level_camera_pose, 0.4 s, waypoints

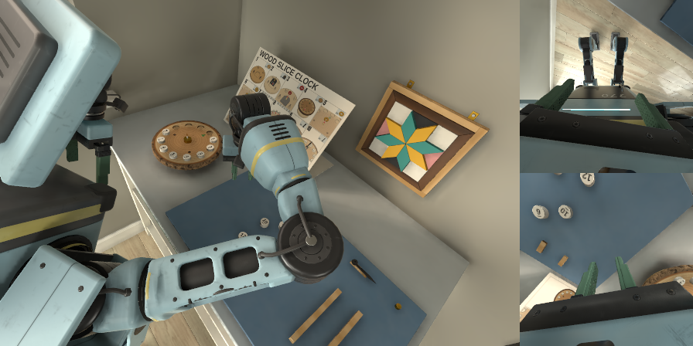R 15 521 474, -1 100 1, -100 -1 -9, 33. L -329 448 392, -16 93 -34, 80 -8 -59, 110. Base. Camera 624, 9 73 68, 99 -12 0
R504630369499600501400499491033 L418612348484593466580492441110 B500500500

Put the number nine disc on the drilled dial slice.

R530633347499600501401499514033 L418612348483593466580492441110
